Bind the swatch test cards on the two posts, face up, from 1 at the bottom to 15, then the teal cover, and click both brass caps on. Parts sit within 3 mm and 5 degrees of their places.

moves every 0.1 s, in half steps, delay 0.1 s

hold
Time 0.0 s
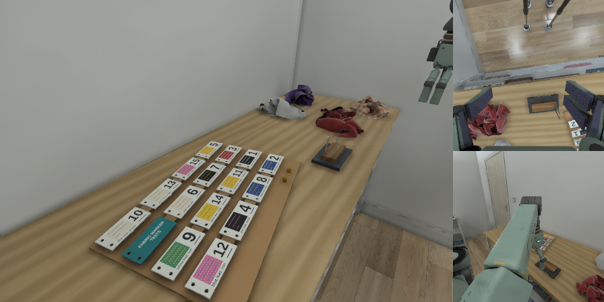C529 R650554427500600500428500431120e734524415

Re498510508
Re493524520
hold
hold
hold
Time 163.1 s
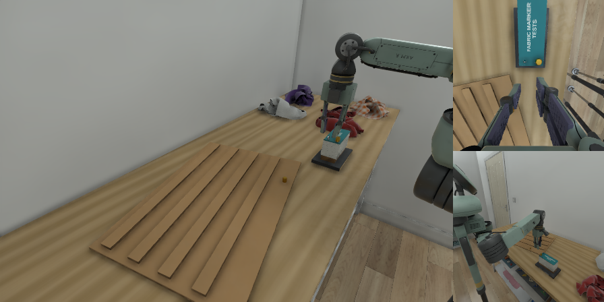C529 R576582429500600500579500439029e658533392

R402542442e446502551
R408550448e442504550
R412558449e440506549
R418568454e437516549
R426572458
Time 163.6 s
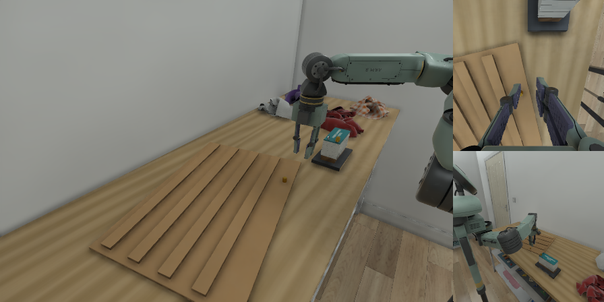C529 R553595415500600500579500439029e642534405

R444560468
R461542478
R481520489
hold
R500500500500500500500
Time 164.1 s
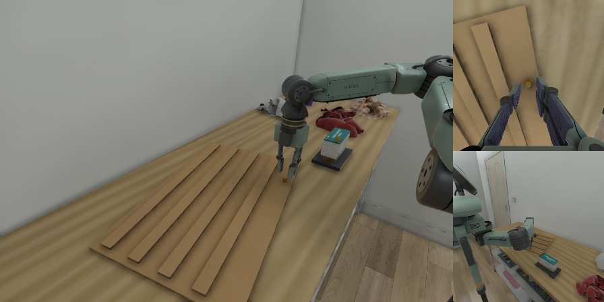C529 R544605410500600500579500439029e634536410

hold
R500502500
R499512502
R499524504
R499532504
R499530502500500500471
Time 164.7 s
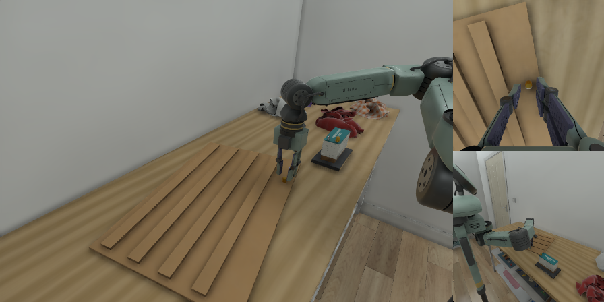C529 R544609411500600500579500439029e634538411

R500520500
hold
R501502498
hold
hold
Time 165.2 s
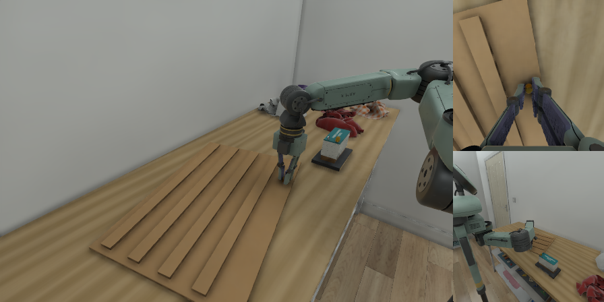C529 R544612411500600500579500439012e634539411

hold
hold
R503474503
R509446508
R530426526
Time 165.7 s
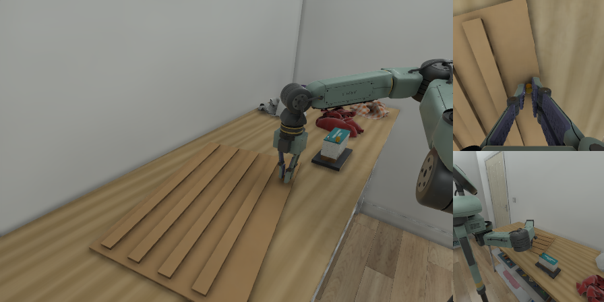C529 R545606411500600500579500439012e635537410

R553428543
R571434558e561490460
R580442563e561498460
R583448566
R585448567
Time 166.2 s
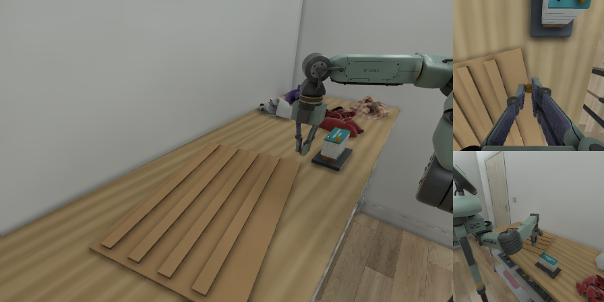C529 R560591423500600500579500439012e646534402

R583448566
R585452567
R583474569
R585496567
R568512553
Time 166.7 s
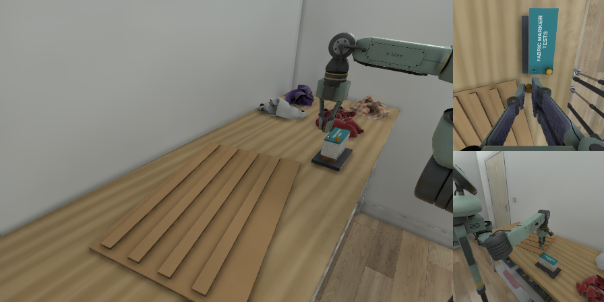C529 R584581442500600500579500439012e658534392

R548518539
R521512518
R508506506
hold
hold
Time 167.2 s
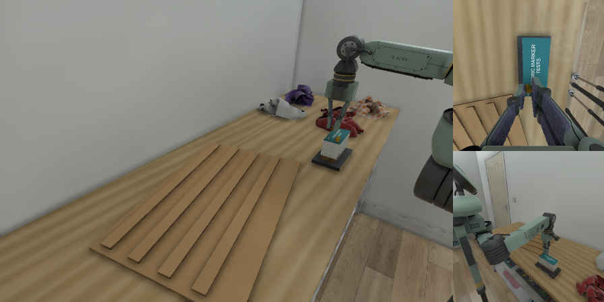C529 R590583447500600500579500439012e660536391

R488500487
R478502473e499504502
R478504471
R486510480
R492514491
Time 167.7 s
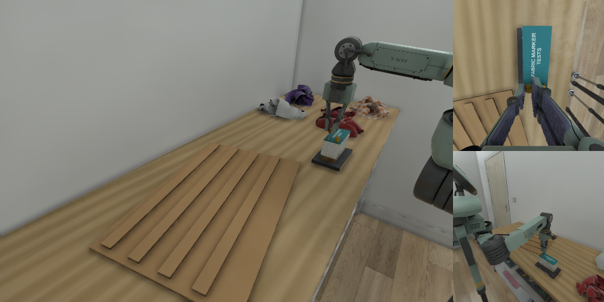C529 R587584443500600500579500439012e659536391

R497518497
R500520500
R500520500
R500520500
R500522500
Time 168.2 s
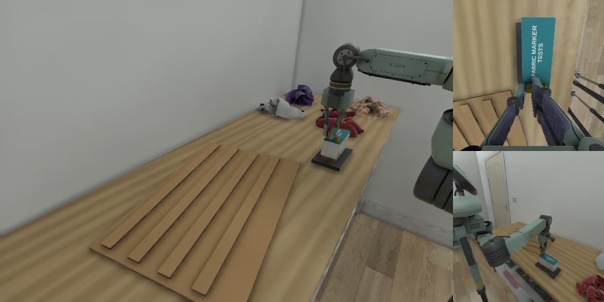C529 R586589442500600500579500439012e660538391

R500526500
R500532500
R500528500
hold
hold
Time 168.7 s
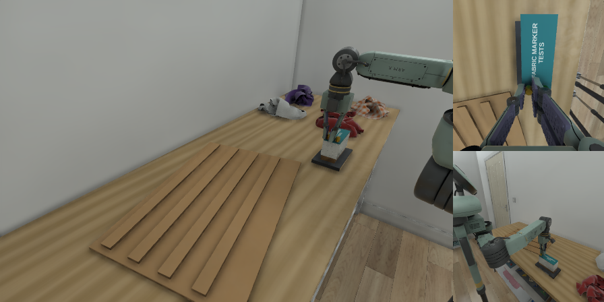C529 R586591442500600501579500439012e660539392

R500510500
R500502500
R500498500
R500496500
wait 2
R500498500500500500510
R500500500500500500507
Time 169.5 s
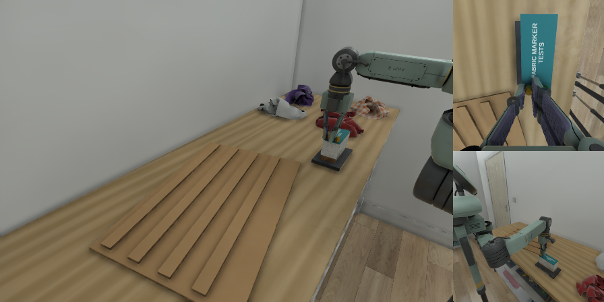C529 R586591442500600500579500439012e660539391

hold
hold
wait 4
R500478500
R500450500500500500540
R501420493500500500540
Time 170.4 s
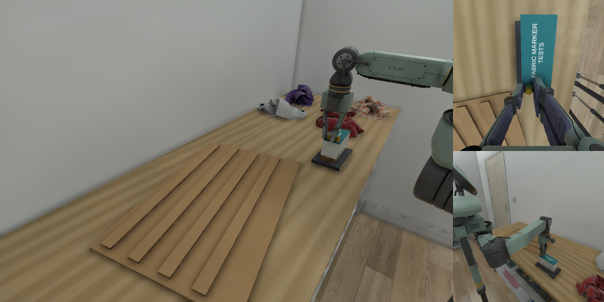C529 R586588442500600500579500439019e660537391

R504406483500500500540
R507404467500500500540
R509412458500500500540
R508430460500500500540
R506454471498500499532
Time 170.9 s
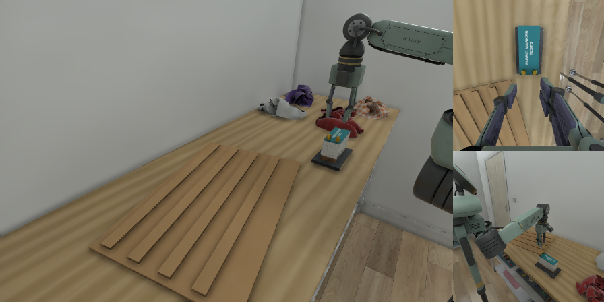C529 R588565435500600501579500439052e660526385

R503478484e500494497
hold
R500500500499500502500
hold
hold
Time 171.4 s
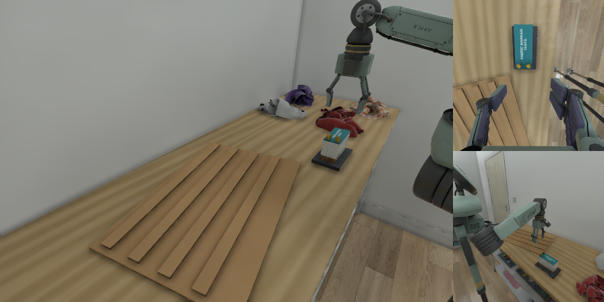C529 R588561432500600500579500439080e660525385

hold
hold
hold
hold
hold
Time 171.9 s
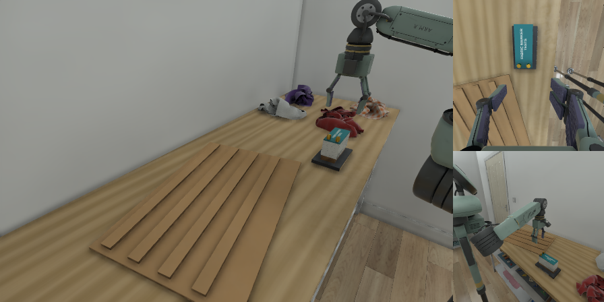C529 R588561432500600500579500439080e660525385

hold
hold
hold
hold
hold
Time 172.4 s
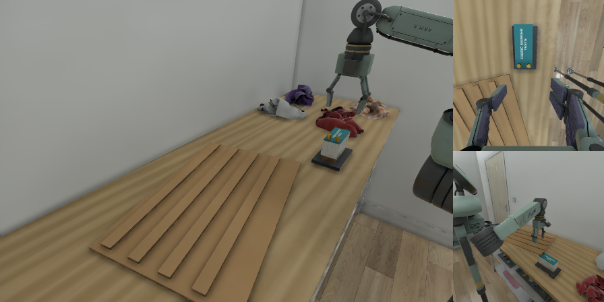C529 R588561432500600500579500439080e660525385

done
